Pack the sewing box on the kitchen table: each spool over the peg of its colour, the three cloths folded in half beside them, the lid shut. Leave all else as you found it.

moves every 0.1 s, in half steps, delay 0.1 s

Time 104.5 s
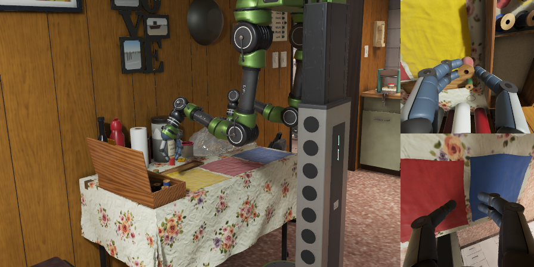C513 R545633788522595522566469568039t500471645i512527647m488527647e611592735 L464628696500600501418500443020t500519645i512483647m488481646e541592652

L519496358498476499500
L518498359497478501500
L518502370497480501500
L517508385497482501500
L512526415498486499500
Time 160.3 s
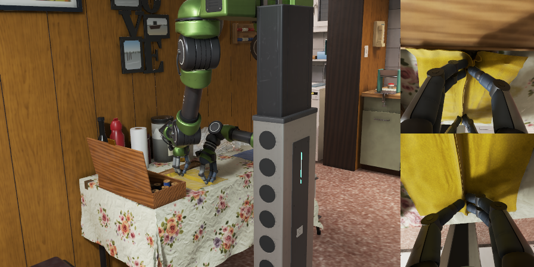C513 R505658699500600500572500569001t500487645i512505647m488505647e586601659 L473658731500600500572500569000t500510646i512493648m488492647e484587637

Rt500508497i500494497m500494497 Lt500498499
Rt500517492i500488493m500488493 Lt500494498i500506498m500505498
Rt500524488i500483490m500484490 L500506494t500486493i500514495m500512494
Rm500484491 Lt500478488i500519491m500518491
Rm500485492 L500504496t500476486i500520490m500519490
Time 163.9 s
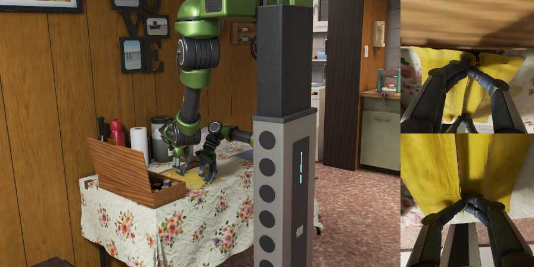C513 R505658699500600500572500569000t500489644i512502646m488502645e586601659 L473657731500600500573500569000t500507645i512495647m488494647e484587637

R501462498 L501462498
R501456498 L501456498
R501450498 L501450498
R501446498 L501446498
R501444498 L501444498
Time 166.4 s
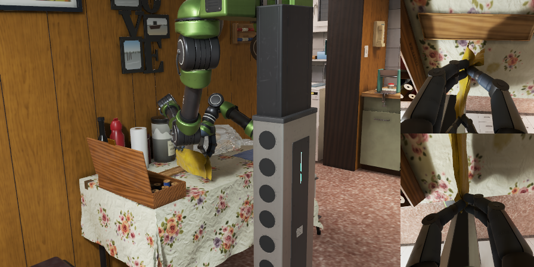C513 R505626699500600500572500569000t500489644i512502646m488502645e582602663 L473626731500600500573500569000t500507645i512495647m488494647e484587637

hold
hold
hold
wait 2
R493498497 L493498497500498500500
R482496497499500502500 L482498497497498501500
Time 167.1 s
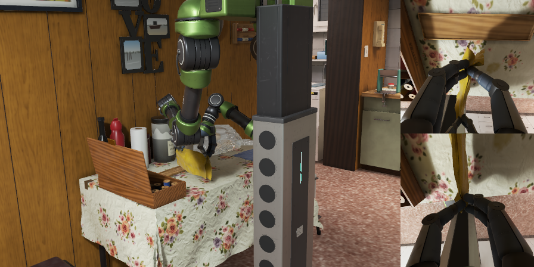C513 R505626699500600500572500569000t500489644i512502646m488502645e582602663 L473626731500600500573500569000t500507645i512495647m488494647e484587637

R467496496499500504500 L467496496497498503500
R456496497496498505500 L455496496496498505500
R441494497493498506500 L440496495495498507500
R430494498493498506500 L429494495493498506500
R424494497493498508500 L423494495493498508500
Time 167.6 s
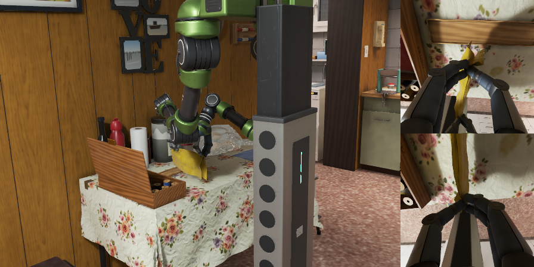C513 R497626699498600497572503570000t500489644i512502646m488502645e576603668 L465626730497600497572504570000t500507645i512495647m488494647e481585639

R422494497493498508500 L419494495493498508500
R420494496492498510500 L419494495493498508500
R420494496492498510500 L417492495493498508500
R420494498492498510500 L417494493493498508500
R420494496493498508500 L417494493492498510500
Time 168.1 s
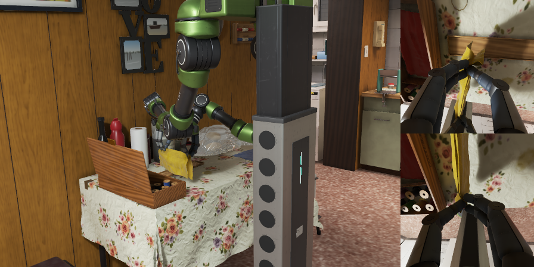C513 R483625698493600493571510570000t500489644i512502646m488502645e568603673 L451625730493599493570510570000t500507645i512495647m488494647e475581643

R420494498493498508500 L419494495492498510500
R420494496493498508500 L419494493492498510500
R421496490492498510500 L421494490493498508500
R423498484492498510500 L422498482493498508500
R427502473495500509500 L426502470493498508500
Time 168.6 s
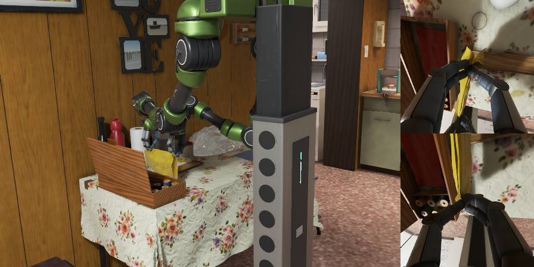C513 R467624698488598487569517570000t500489644i512502646m488502645e557602678 L434624729488598487569518571000t500507645i512495647m488494647e468575647

R431506462495500509500 L432506460493498506500
R436510453495500507500 L436510453493500506500
R438514447493500506500 L438514449493500506500
R440520448493500506500 L440520448493500506500
R442526449493500508500 L444526449493500506500
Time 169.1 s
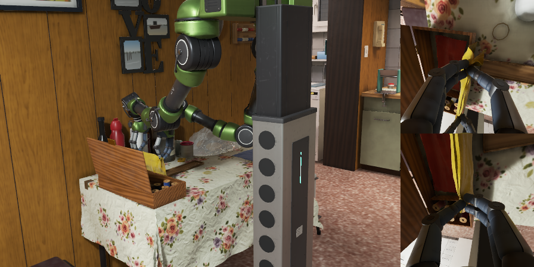C513 R452626689484597483568524570000t500489644i512502646m488502645e549600680 L419626720483597482567525570000t500507645i512495647m488494647e462573645

R447536453495500509500 L450536451495500507500
R455546455495500509500 L457544456495500507500
R465548461495502507500 L465548461495500507500
R471546468496502505500 L472546466493500506500
R479536475496500505500 L479538475
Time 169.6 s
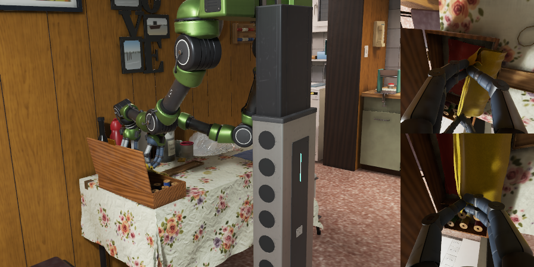C513 R442633681480596479566529569000t500489644i512502646m488502645e547600679 L410633712480596479566529569000t500507645i512495647m488494647e460575641

R485528482 L485528482
R492516488 L492516488
R496508494
hold
hold
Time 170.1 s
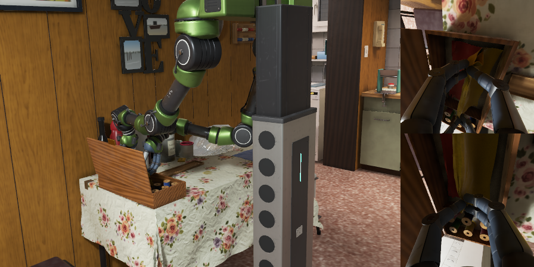C513 R439638678478595477566532568000t500489644i512502646m488502645e546599678 L407639709478595477566532568000t500507645i512495647m488494647e459575640

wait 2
R500502496499500502500 L499500497499500502500
R496504492 L496504494
R495508492497500501500 L495506492
R493508491 L493508491499500502500
R493508491497502501500 L493508489
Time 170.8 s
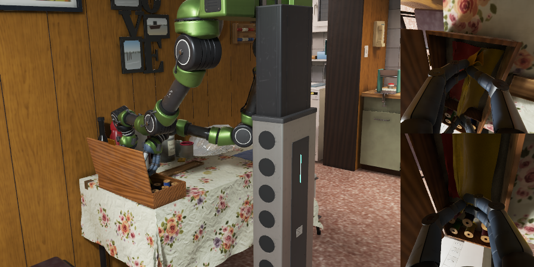C513 R438639677477595477566533568000t500489644i512502646m488502645e546599678 L406639708477594476565533568000t500507645i512495647m488494647e459575640

R493508489 L493508491497500501500
R495508490499500504500 L495508490
R495510490 L495508492497500501500
R495510492 L495508492
R493510491499500502500 L493508491499502504500
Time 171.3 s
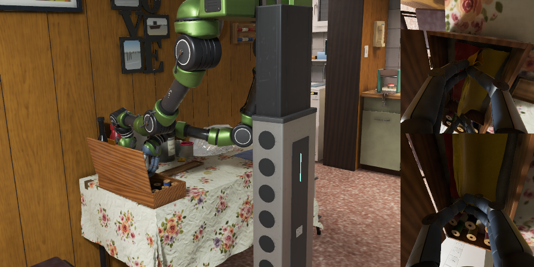C513 R437641675476594476565534567000t500489644i512502646m488502645e545599678 L404642706477594475565534568000t500507645i512495647m488494647e458575640

R493508491497500501500 L493508491
R493508491 L493510491
R493508491497500501500 L493508491499500502500
R493510491 L495508492
R493510491499502504500 L495508492497500501500
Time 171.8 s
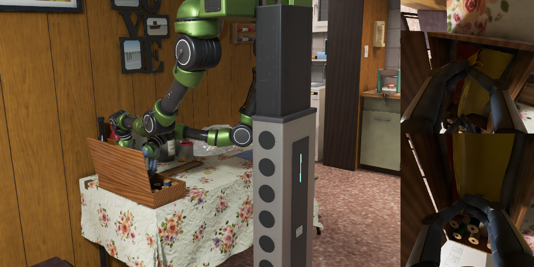C513 R435643674475593474565536567000t500489644i512502646m488502645e544599678 L403644705475593474565536567000t500507645i512495647m488494647e458575639

R495510492 L495508492
R495510490 L493508491497500503500
R495510490499500502500 L493508489t500478488
R493508489497500501500 L493508489
R493508491 L493510489
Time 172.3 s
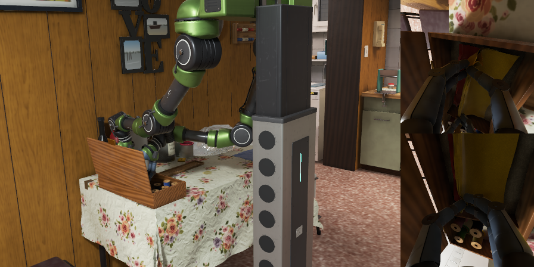C513 R434645672474593474565537566000t500489644i512502646m488502645e544599678 L401645703474593473565537566000t500507645i512495647m488494647e458575639

R493508491 L493510491499500502500
R495510492499500502500 L495510492
R495510492 L495508492
R495510492499500502500 L495508492499500502500
R495510492 L495510492
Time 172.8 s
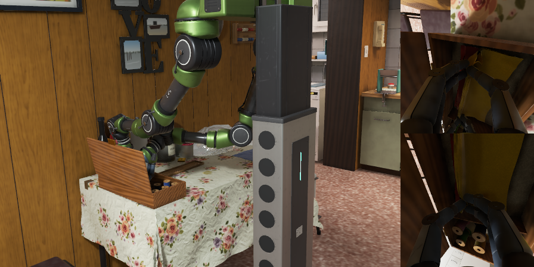C513 R432648670473592473565538566000t500489644i512502646m488502645e543599678 L400648702473592472564538566000t500507645i512495647m488494647e457575639

R495510492497500501500 L495510492499500502500
R495510492 L493510491
R495510492 L495510492499500502500
R495510492499500502500 L495510492
R495510492 L495508492
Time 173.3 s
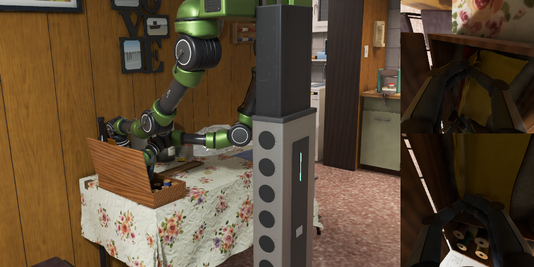C513 R430650669473592472565539565000t500489644i512502646m488502645e542598678 L398650700473592472564539566000t500507645i512495647m488494647e456575639

R495510492499500502500 L495508492499500502500
R495510492 L495508492
R495510490 L495510492497500501500
R493510489499498502500 L495510492
R495510492 L495508492
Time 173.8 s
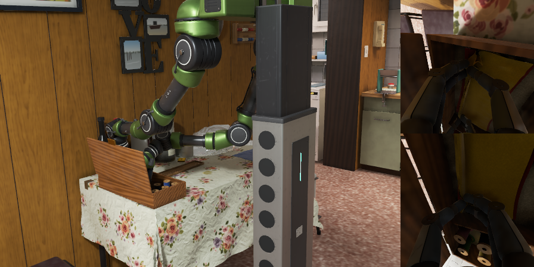C513 R429652667472592472564540565000t500489644i512502646m488502645e540598677 L396652699472591471564540566000t500507645i512495647m488494647e455574639

hold
R499502497499500502500
hold
hold
R503498499
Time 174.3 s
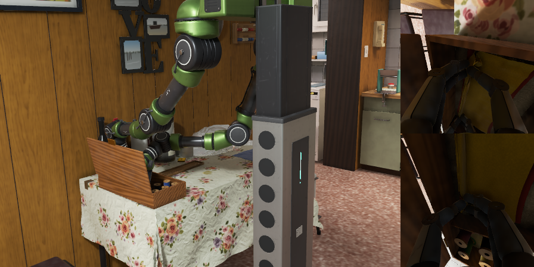C513 R428653666471591471564541565000t500489644i512502646m488502645e540598677 L396653698472591471564541565000t500507645i512495647m488494647e455574639

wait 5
Rt500518490i500486492m500487493 L503498499t500480489i500517491m500517491
Rt500510495i500496496m500496497 Lt500490494i500507495m500508495
Rt500498500i500509500m500510501 Lt500504499i500494499m500495499
Rt500492502i500516501m500516502 Lt500512501i500487500m500488500
Rt500490502i500516501m500516501 Lt500513501i500486500m500488500
Ri500511501m500511501 Lt500511501m500490500
Rm500504500 Lt500504500i500496500m500496500
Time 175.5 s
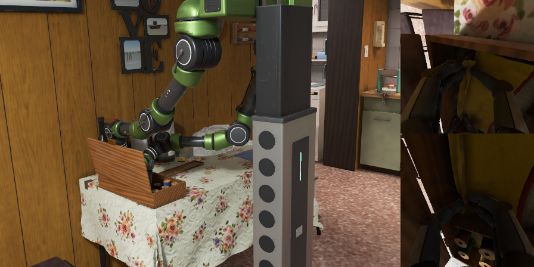C513 R428653666471591471564541565013t500484645i512514646m488514647e540598677 L396653698472591471564541565013t500516645i512486646m488486647e455574639

Rt500499500i500501500
Li500499500
Lt500497499i500502499m500502499
Lt500494498i500505499m500505499
Lt500499500i500501500m500501500
Lt500501501i500499501m500499501
hold
Lt500502501
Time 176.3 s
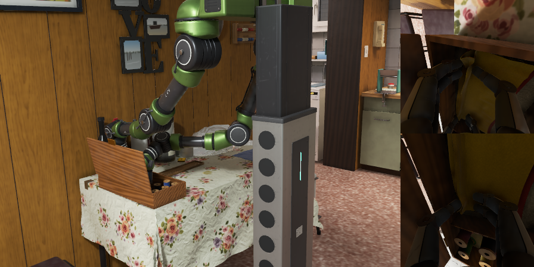C513 R428653666471591471564541565021t500480645i512518646m488518647e540598677 L396653698472591471564541565020t500519646i512482647m488482647e455574639

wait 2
R504490501 L504488500
R506478502 L506476502
R507464505 L509462505
R510450508 L512450507
R516438514501500498500 L519436513502500501500
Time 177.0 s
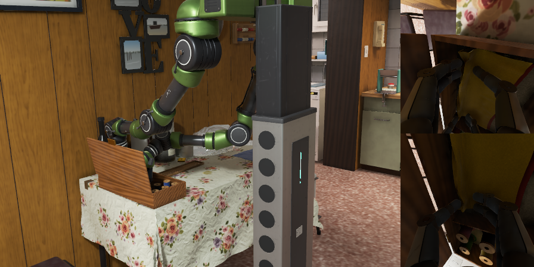C513 R429650667471591471564541565021t500480645i512518646m488518647e540598677 L396650699472591471564541566020t500519646i512482647m488482647e456574638

R526428522504500495500 L528428521503500497500
R542424537507500492500 L545422534507500494500
R559426548510500489500 L560426546510500489500
R578442555514500486500 L579442551513500488500
R593462554514500484500 L596462551514500486500
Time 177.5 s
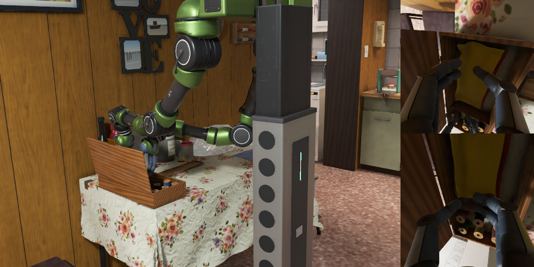C513 R437635674476594475565535567021t500480645i512518646m488518647e545599678 L405635706476594476565534568020t500519646i512482647m488482647e460577639

R605480552514500484500 L608480549514500486500
R610490549514500484500 L610488547514500484500
R613494546514500484500 L614494544514500484500
R614496544514500484500 L616498545514502484500
R615500541514500486500 L617502541514502486500
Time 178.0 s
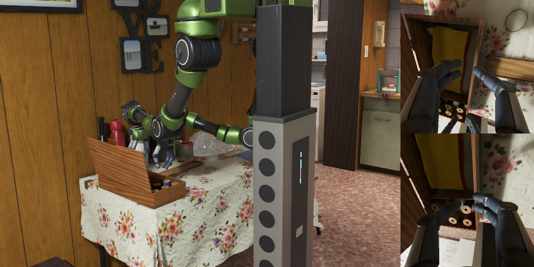C513 R456633684484597484568523570021t500480645i512518646m488518647e555601677 L424633715484597484568523570020t500519646i512482647m488482647e466580638

R615504536514502486500 L618506538513502488500
R615508534511502487500 L620508534513502488500
R615510530511502487500 L620510532513502488500
R615512530511502487500 L619512529511504487500
R613512529511502487500 L617512529510504489500
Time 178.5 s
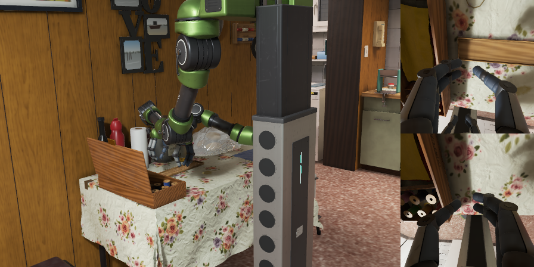C513 R481634692493600493571510570021t500480645i512518646m488518647e572603671 L450635724493600493571510570020t500519646i512482647m488482647e477586636

R603510528510502489500 L607510527510504489500
R590508523509502488500 L595510525510502491500
R570506518507502492500 L574506519507502492500
R553504511505502493500 L555504514
R534502506504502495500 L536502507
